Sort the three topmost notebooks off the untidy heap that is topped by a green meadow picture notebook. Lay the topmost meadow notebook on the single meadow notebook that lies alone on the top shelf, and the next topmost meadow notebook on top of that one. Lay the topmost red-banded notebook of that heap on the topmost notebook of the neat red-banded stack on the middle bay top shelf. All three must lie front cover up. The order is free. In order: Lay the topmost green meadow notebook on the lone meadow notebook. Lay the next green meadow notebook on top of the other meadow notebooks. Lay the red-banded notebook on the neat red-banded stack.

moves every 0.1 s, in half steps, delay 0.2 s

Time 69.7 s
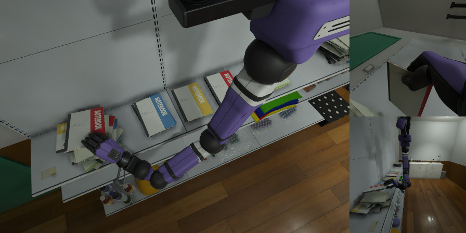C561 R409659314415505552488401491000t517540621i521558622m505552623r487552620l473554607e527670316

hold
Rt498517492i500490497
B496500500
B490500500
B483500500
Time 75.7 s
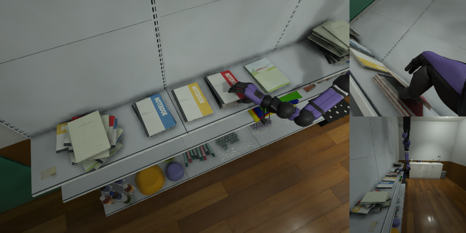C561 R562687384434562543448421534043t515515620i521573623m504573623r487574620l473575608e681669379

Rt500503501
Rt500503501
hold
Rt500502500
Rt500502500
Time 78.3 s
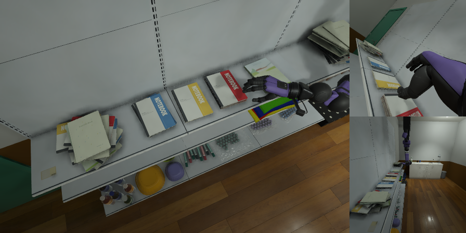C561 R571660364432571519431430519059t515510622i521585623m504585623r487585620l472587605e689671382

hold
hold
hold
hold
hold
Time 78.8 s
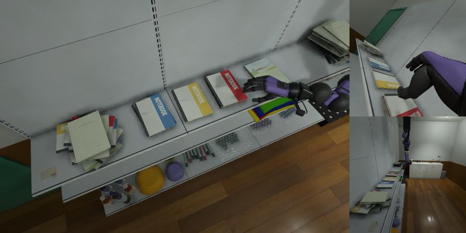C561 R571660364432571519431430519059t515510622i521585623m504585623r487585620l472587605e689671382

done
